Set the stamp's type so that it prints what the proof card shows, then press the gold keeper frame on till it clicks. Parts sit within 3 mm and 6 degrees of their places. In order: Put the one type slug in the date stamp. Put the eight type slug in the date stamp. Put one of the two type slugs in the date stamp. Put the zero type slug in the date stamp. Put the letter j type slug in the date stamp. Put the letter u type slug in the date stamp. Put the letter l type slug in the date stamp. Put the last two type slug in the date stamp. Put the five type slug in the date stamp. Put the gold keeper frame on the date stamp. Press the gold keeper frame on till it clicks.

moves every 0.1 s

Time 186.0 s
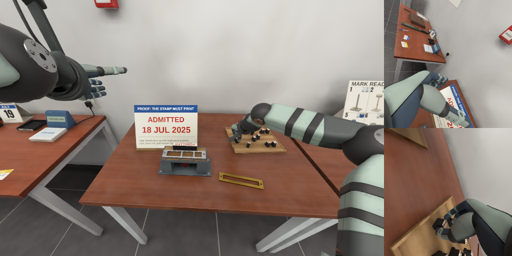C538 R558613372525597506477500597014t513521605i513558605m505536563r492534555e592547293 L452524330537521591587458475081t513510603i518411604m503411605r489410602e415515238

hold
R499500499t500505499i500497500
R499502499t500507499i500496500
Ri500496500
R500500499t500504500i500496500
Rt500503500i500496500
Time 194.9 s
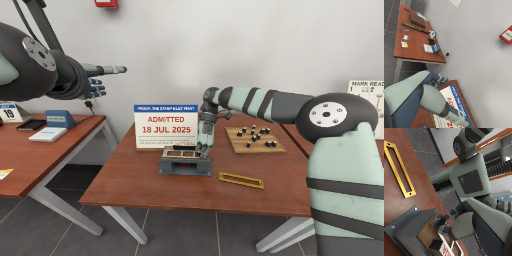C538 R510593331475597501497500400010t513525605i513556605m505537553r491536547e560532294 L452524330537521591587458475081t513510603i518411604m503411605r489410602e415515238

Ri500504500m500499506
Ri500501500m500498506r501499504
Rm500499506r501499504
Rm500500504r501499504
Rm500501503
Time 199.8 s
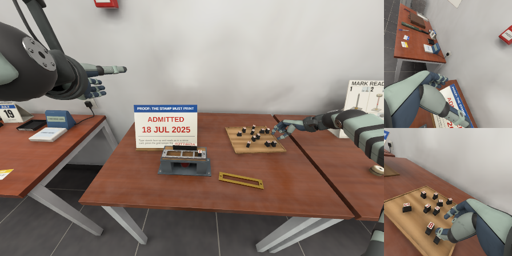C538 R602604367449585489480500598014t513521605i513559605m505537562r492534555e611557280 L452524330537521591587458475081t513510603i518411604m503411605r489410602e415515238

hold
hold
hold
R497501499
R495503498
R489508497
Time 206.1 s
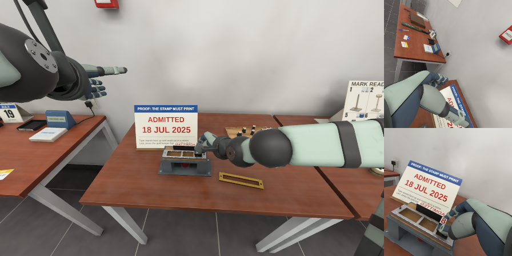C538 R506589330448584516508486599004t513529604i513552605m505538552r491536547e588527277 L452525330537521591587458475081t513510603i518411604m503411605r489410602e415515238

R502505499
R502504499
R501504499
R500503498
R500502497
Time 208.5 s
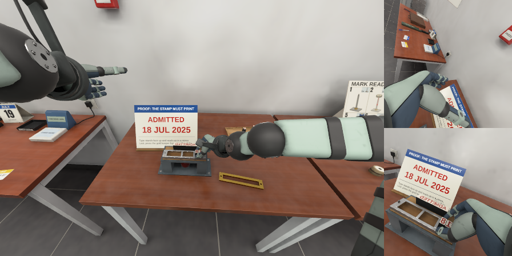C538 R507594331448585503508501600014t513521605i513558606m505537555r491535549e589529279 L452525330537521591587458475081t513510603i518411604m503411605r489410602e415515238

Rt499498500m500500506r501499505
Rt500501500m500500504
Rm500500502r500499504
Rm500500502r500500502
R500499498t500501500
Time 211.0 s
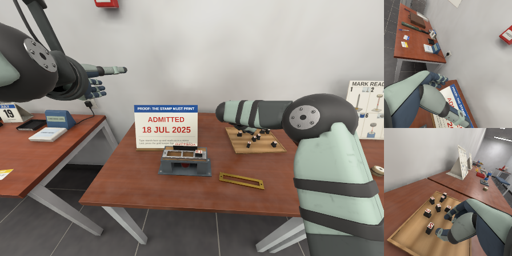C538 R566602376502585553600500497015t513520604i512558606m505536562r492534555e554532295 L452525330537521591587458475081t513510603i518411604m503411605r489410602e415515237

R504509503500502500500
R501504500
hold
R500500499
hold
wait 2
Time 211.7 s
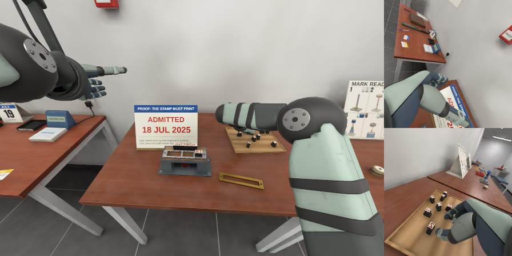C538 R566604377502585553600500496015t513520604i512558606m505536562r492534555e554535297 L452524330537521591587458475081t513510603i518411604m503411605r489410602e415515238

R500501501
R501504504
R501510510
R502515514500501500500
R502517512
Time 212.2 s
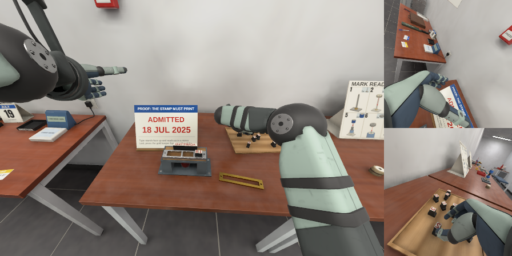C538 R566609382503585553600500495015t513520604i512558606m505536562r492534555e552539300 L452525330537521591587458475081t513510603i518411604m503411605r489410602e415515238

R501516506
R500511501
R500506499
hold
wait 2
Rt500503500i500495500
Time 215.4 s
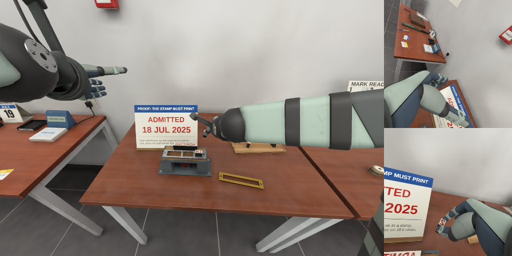C538 R514583348459586530547491588005t513526604i513549606m506538553r492536547e567514270 L452524330537521591587458475081t513510603i518411604m503411605r489410602e415515238

R454497470495470503500e521509507
R455500471495472503500e512508509
R461502475496478503500
R472505482497487503500
R484506489
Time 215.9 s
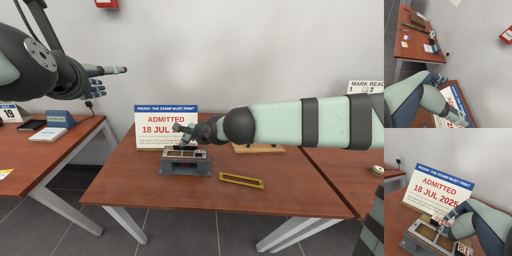C538 R492584333447585503506500600005t513526604i513549606m506538553r492536547e572517274 L452524330537521591587458475081t513510603i518411604m503411605r489410602e415515238

R493505494
R498503497500499500500
hold
hold
R500500500
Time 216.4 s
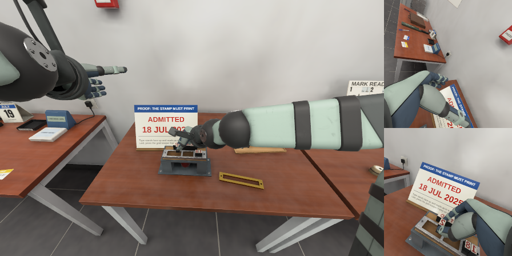C538 R490586332447585502504500600005t513526604i513549606m506538553r492536547e571517275 L452524330537521591587458475081t513510603i518411604m503411605r489410602e415515238

hold
hold
hold
hold
R501499498502501500500
R501500498506503500500
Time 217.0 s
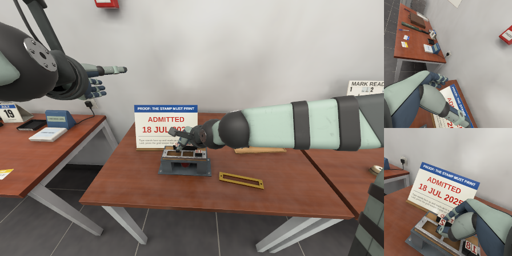C538 R490586332447585502504500600005t513526604i513549606m506538553r492536547e570517275 L452524330537521591587458475081t513510603i518411604m503411605r489410602e415515238

R501501497508503500500
R501503497508501499500
R501505498508500499500
R501506498505500500500
R500505499503500500500
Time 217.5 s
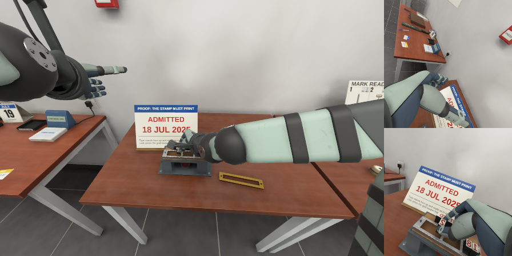C538 R490588331448584515507486599005t513526604i513549606m506538553r492536547e567516274 L452524330537521591587458475081t513510603i518411604m503411605r489410602e415515238

R500505499
R500505499
R501504499
R501503497
hold
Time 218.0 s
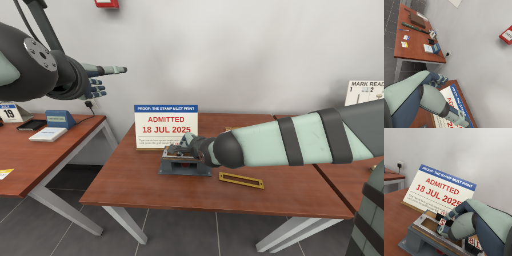C538 R490590331448584516507485599005t513526604i513549606m506538553r492536547e566516275 L452524330537521591587458475081t513510603i518411604m503411605r489410602e415515238

R500501499495500501500
R500502502489500501500
R502502503489500501500
R502502502492500500500
R502503500496500500500
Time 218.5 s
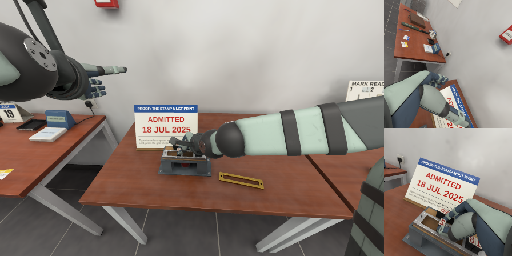C538 R490592332447585504507499600005t513526604i513549606m506538553r492536547e568518277 L452524330537521591587458475081t513510603i518411604m503411605r489410602e415515238

R502504499
hold
hold
hold
Rt501506498i501494498
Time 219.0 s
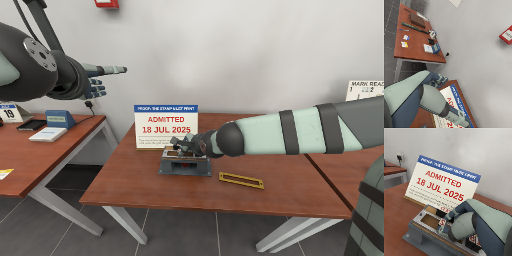C538 R491593332447585504507500600005t513526604i513549606m506538553r492536547e569519277 L452524330537521591587458475081t513510603i518411604m503411605r489410602e415515238

Rt501500500i500499500
Rt500499500i500501500
hold
Rt500499500i500501500
Rt500499500i500501500
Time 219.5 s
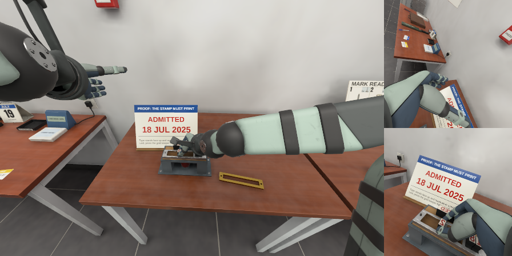C538 R491593332447585504507500600008t513524605i513551606m506538553r492536547e569519277 L452524330537521591587458475081t513510603i518411604m503411605r489410602e415515238

Rt500495500i499505500
Rt500494500i500508499m500501503r500499504
Rt500496500i500506499m500500504r500498505
Rt500499500m500499504r500498506
Rt500501500m500498506r500499505
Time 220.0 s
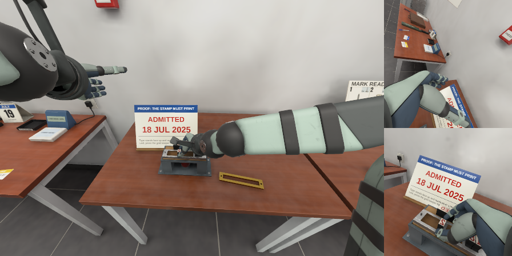C538 R491593332447585504507500600016t513519605i513557605m506538557r492534552e569519277 L452524330537521591587458475081t513510603i518411604m503411605r489410602e415515238

Rt500502500i499502500m500498504
Rm500499503
Rm500500502r500500501
R500500499i500503501
R500500498
R501498498
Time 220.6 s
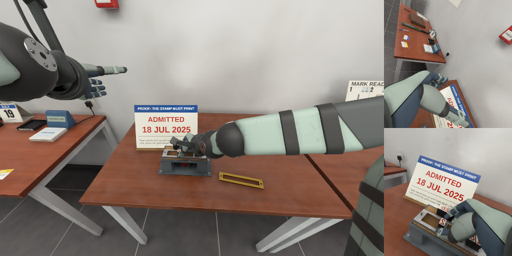C538 R491593331447585504507500600014t513521605i513559606m506536562r492534555e569519277 L452524330537521591587458475081t513510603i518411604m503411605r489410602e415515238

R500493498
R507487503i499501500
R520481511500501500500i500499500
R534481519501503500500
R546486524502505500500
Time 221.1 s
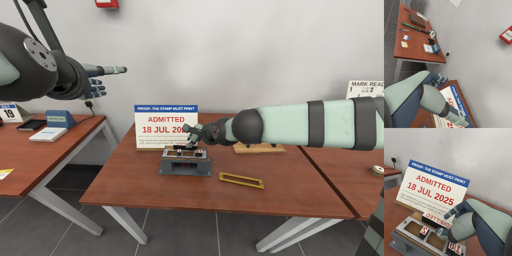C538 R501585337447585506510499600015t513521605i513559606m506536562r492534555e576519274 L452524330537521591587458475081t513510603i518411604m503411605r489410602e415515238

R552492526502506500500
R553496527502506500500
R553498527502507500500
R553500527502507500500e528517499
R552501527501506500500e526519500
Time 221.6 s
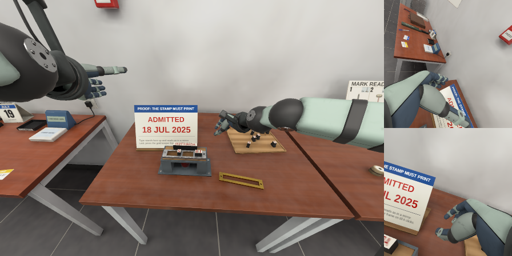C538 R529584353448584515521496598014t513521605i513559606m506536562r492534555e593526271 L452524330537521591587458475081t513510603i518411604m503411605r489410602e415515238

R552503528501506500500
R552504528501507500500
R552504527500507501500
R552505527500506501500
R552506528500506500500
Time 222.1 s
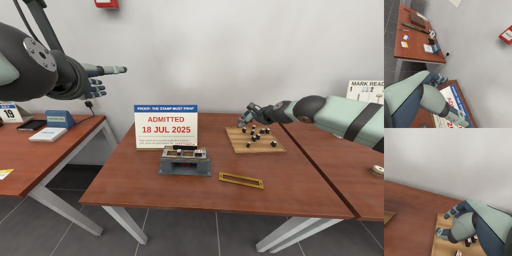C538 R557587369449583521532496595014t513521605i513559606m506536562r492534555e603535272 L452524330537521591587458475081t513510603i518411604m503411605r489410602e415515238

R551508528500506500500
R550509528499506500500
R550511528499506501500
R549512529499506501500
R547516528499505500500
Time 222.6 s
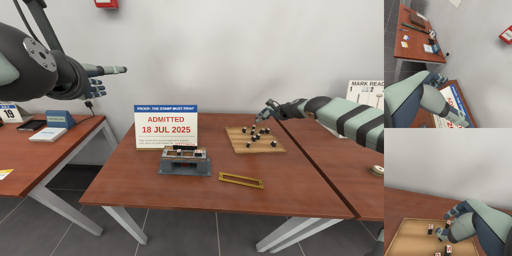C538 R581592384450583524541499591014t513521605i513559606m506536562r492534555e603542279 L452524330537521591587458475081t513510603i518411604m503411605r489410602e415515238

R543520527499504500500
R533521523499504500500
R519519515
R508514508
R502508502
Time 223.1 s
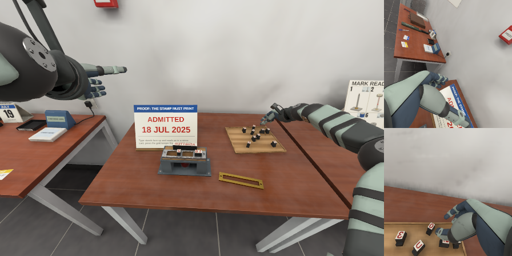C538 R596603394451584524546501589014t513521605i513559606m506536562r492534555e599551289 L452524330537521591587458475081t513510603i518411604m503411605r489410602e415515237

R499503500
R499501499
hold
hold
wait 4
R498498499
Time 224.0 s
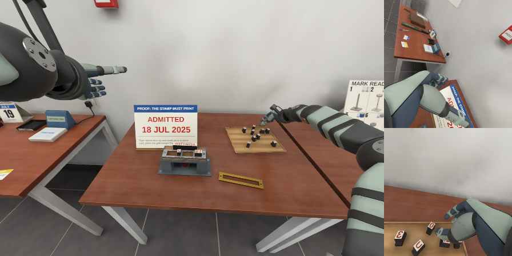C538 R596604395451584525546500589014t513521605i513559606m506536562r492534555e600552289 L452524330537521591587458475081t513510603i518411604m503411605r489410602e415515238

hold
hold
hold
R498501499
R495503501
R490508504500501500500
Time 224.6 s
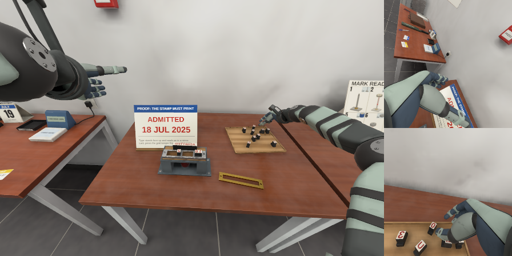C538 R595605395451584525546500589014t513521605i513559606m506536562r492534555e599552290 L452524330537521591587458475081t513510603i518411604m503411605r489410602e415515238

R485513507
R487516506
R493516503
R497511500
R499505499
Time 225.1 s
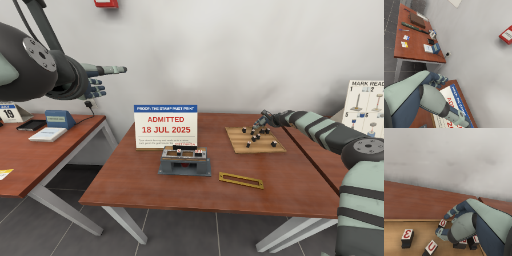C538 R591613398451584525547500588014t513521605i513559606m506536562r492534555e597555293 L452524330537521591587458475081t513510603i518411604m503411605r489410602e415515237

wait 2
R499499499
hold
Rt500502500i500496500
Rt500505500i500493500
Rt500505500
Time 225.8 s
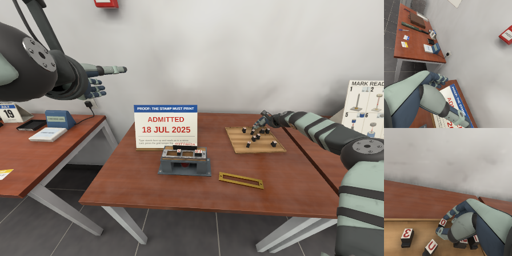C538 R591613398451584525547500588010t513523605i513555606m506536562r492534555e597556293 L452524330537521591587458475081t513510603i518411604m503411605r489410602e415515237

Rt500505500i501493500
Rt500505500i501493500
Rt500503500i501496500
R499499499500501500500t500504499i500494498
Rt500509497i501490496m500500498r500500498
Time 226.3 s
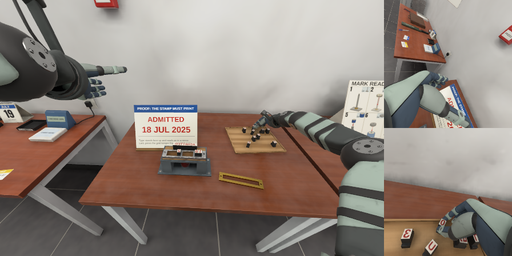C538 R591613398452584526547500588005t513525605i513550606m506536562r492534555e597556293 L452524330537521591587458475081t513510603i518411604m503411605r489410602e415515238

R499498499t501513495i502487494m500500497
R499494498i502488495r500500497
R498488498t501514496i502487496m500500497
R494475495500499500500m500500497r500500498
R486464491r500500498
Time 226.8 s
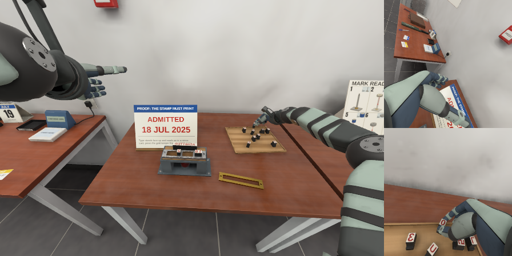C538 R589606397451584525547501588004t512526604i513550606m506536557r492534552e597553292 L452524330537521591587458475081t513510603i518411604m503411605r489410602e415515237

R472462482501497500500
R460466474501495499500t502513496m500500497r500500498e506476479
R454473470501494499500e505479480
R451478469501494500500r500500498
R449483469500493500500
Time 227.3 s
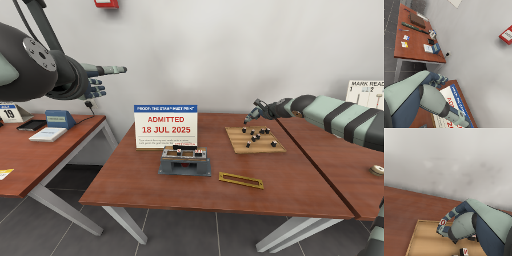C538 R567591383450583522538498592004t513526605i513550606m506536554r492534549e599540282 L452524330537521591587458475081t513510603i518411604m503411605r489410602e415515238

R448485468500493500500m500501499r500501498
R448487468500493500500
R448488468500493500500
R448489468500493499500
R448490467500493499500m500501499r500501499
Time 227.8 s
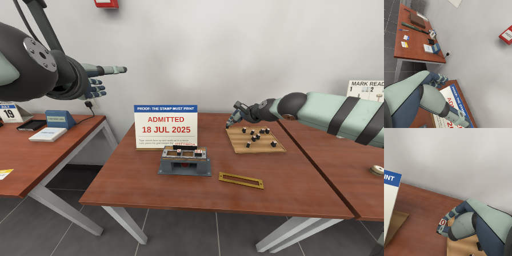C538 R542586367448584517528498596005t513526605i513550606m506537553r492535548e596532276 L452524330537521591587458475081t513510603i518411604m503411605r489410602e415515238

R448492467499493500500
R448493467499493501500e485488500
R448494468499493501500e482489502
R448495468500493500500
R448497467500493500500
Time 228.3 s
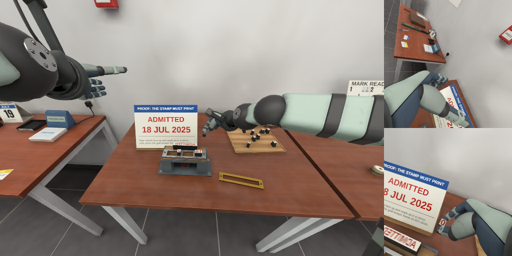C538 R512582348446584509514498599005t513526605i513550606m506538553r492536547e587524275 L452524330537521591587458475081t513510603i518411604m503411605r489410602e415515238

R448498467499493501500
R450500468499494501500
R454503470499495500500
R465504477499496500500
R477505485
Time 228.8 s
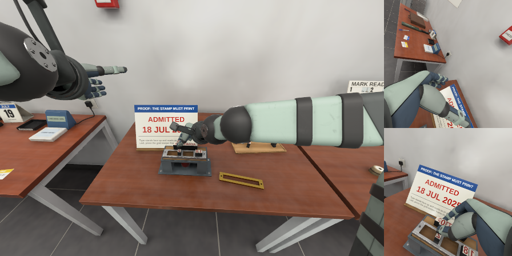C538 R490583334446584503506500600005t513526605i513550606m506538553r492536547e572518275 L452524330537521591587458475081t513510603i518411604m503411605r489410602e415515238

R488505492500499501500
R496504496
R499502498
hold
hold
hold
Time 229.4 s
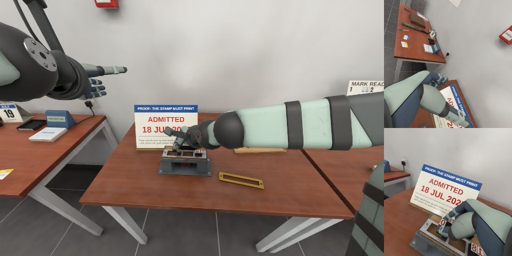C538 R487585332445583502505500600005t513526605i513550606m506538553r492536547e569517276 L452524330537521591587458475081t513510603i518411604m503411605r489410602e415515238

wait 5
R502500499
hold
hold
hold
R500500499503501500500
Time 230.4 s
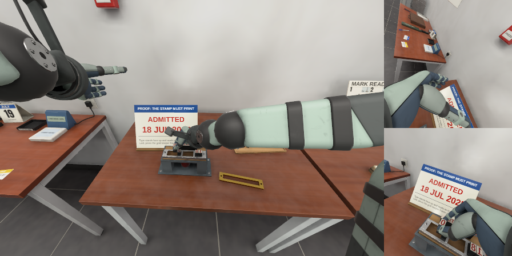C538 R487585332445583502505500600005t513526605i513550606m506538553r492536547e569518276 L452524330537521591587458475081t513510603i518411604m503411605r489410602e415515238

R500501498507503499500
R500502498510503499500
R500504497510502499500
R500506497508500499500
R501506498505500500500
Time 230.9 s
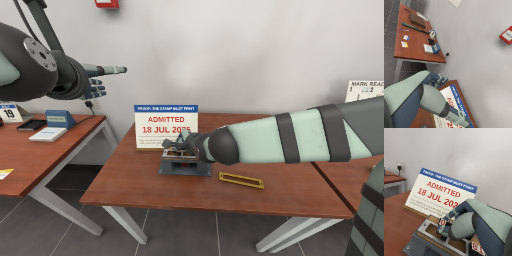C538 R487587332446583516508486599005t513526605i513550606m506538553r492536547e564516274 L452524330537521591587458475081t513510603i518411604m503411605r489410602e415515238

R501505499
R501505499501500500500
R500505499
R500504498
R500503497
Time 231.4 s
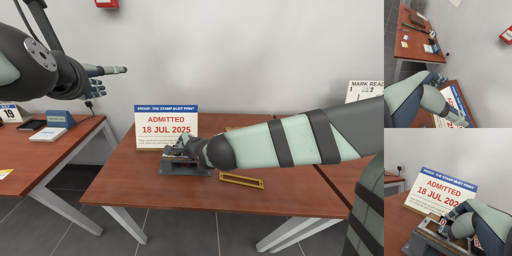C538 R487590331446582519508483598005t513526605i513550606m506538553r492536547e563516275 L452524330537521591587458475081t513510603i518411604m503411605r489410602e415515238

R500501497
R500500499495500500500
R501501502489500501500
R502502503489500501500
R503503503492500501500
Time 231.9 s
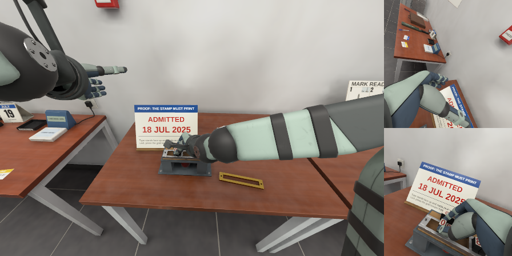C538 R487591332446583509508494600005t513526604i513550606m506538553r492536547e565518277 L452524330537521591587458475081t513510603i518411604m503411605r489410602e415515238

R502503501496500500500
R502503500
hold
R501501499
hold
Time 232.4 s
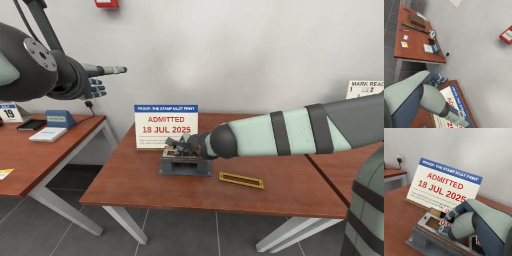C538 R488593332446584506508498600005t513526605i513550606m506538553r492536547e566518278 L452524330537521591587458475081t513510603i518411604m503411605r489410602e415515238

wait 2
Rt501510497i502490496
Rt500503499i500496499
Rt500499500i500501500
hold
Rt500499500i500501500
Rt500499500i500501500
Rt500497500i500503500
Rt500493500i499508499m500499502r500499502
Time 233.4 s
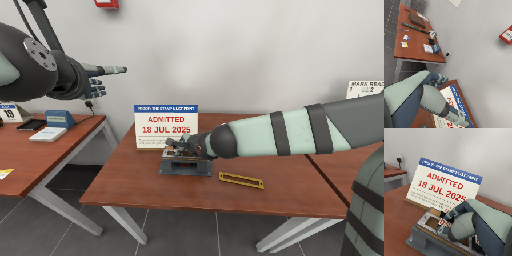C538 R488593332446584506508498600010t513523605i513553606m506538553r492536547e566518278 L452524330537521591587458475081t513510603i518411604m503411605r489410602e415515238

Rt500494500i500507499m500499503r500499504
Rt500497500i500504500m500499506r500498505
Rt500501500i500503500r500499505
Rm499500505r500500505
Rm499500504
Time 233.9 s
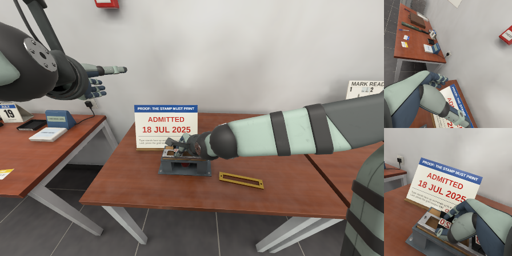C538 R488593332446584506508498600015t513520605i513557605m505537559r492534554e566518278 L452524330537521591587458475081t513510603i518411604m503411605r489410602e415515238

Rm500499503r500500502
R500500498m500500502
hold
R500499498i499503501m500500501
R501495498
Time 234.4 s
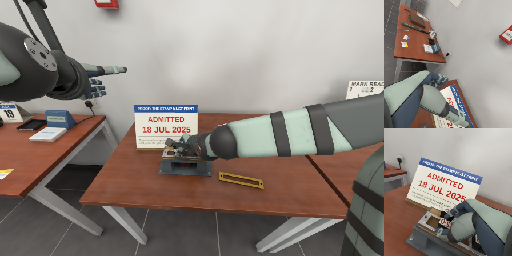C538 R488593332446584506508498600015t513520605i513558605m505537562r492534555e565518278 L452524330537521591587458475081t513510603i518411604m503411605r489410602e415515238

R503490499i499502500e507500498
R514482506504501499500i500499500
R528477513510502498500
R542482517517504494500i500498500
R551489520522505491500
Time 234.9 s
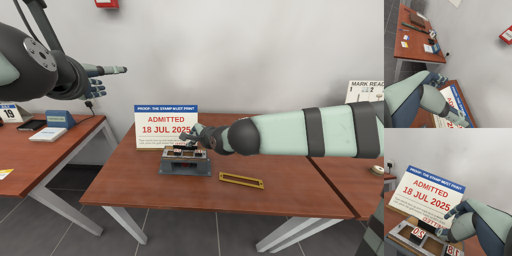C538 R501584338452584524511479597015t513520605i512559606m505536562r492534555e573517273 L452524330537521591587458475081t513510603i518411604m503411605r489410602e415515238

R554495522522505489500
R555499524519505488500
R555501524513504487500
R555502524508503486500e533517500
R555504525504503485500e532518499
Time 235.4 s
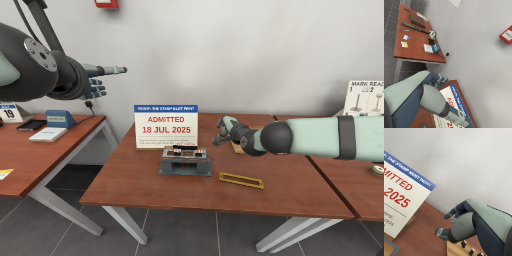C538 R531584353474584548509452588015t513520605i512558606m505536562r492534555e588522270 L452524330537521591587458475081t513510603i518411604m503411605r489410602e415515238

R555506525499502483500e526516498
R554507525493501482500e517512499
R553509526489501482500
R552512526484501481500
R551515526479502480500
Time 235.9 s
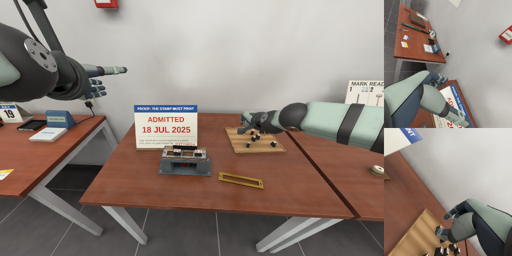C538 R561590367505595530496470595015t513520605i512558606m505536562r492534555e595528271 L452524330537521591587458475081t513510603i518411604m503411605r489410602e415515238

R547518525476502481500
R541521522477501484500
R530521514484501489500
R518518507492501494500
R509511502
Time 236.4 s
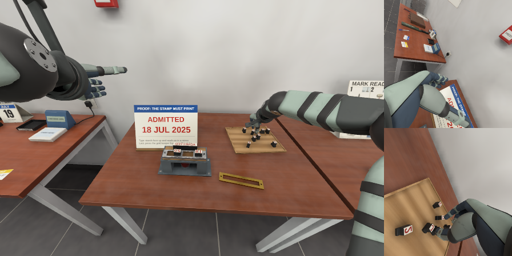C538 R579601374526597501495500600015t513520605i512558606m505536562r492534555e583530284 L452524330537521591587458475081t513510603i518411604m503411605r489410602e415515237

R503506500
R500502499500500500500
R499501499
hold
hold
R500499499
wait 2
